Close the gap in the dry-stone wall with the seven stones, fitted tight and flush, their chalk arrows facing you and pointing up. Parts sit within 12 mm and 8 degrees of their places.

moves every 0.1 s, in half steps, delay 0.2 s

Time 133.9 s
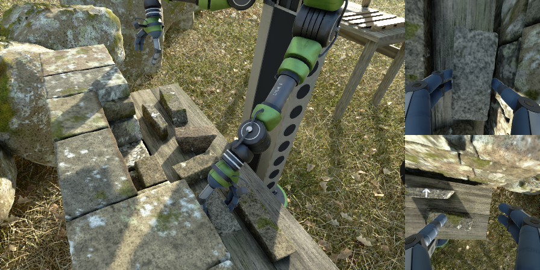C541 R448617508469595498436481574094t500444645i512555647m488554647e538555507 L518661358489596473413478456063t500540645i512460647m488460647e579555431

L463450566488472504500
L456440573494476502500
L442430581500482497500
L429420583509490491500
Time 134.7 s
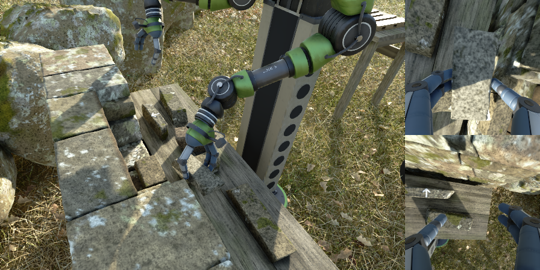C541 R448617507469595498436481574094t500444645i512555647m488554647e538555507 L502644378497595467424477439063t500540645i512460647m488460647e593554418

L388446509518524487500
L397474487516522491500
L411498475514520495500
L432520470510514497500
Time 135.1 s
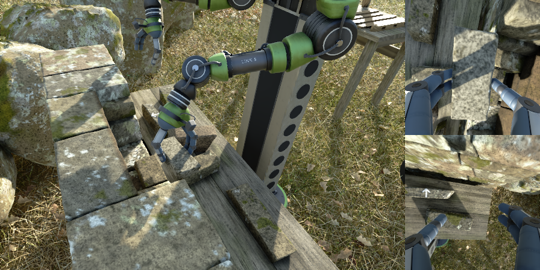C541 R448617508469595498436481574094t500444645i512555647m488554647e538555507 L485634383504597477417490446063t500540645i512460647m488460647e582556415

R503498500 L449530470507510500500
L465532476
L477528482
L487516489
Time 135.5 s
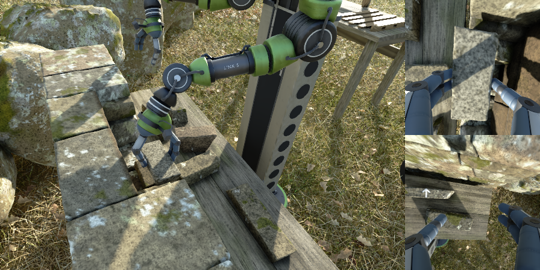C541 R448617507469595498436481574094t500444645i512555647m488554647e538555507 L475638379504598482413495452063t500540645i512460647m488460647e570558414

L494506495
hold
hold
hold
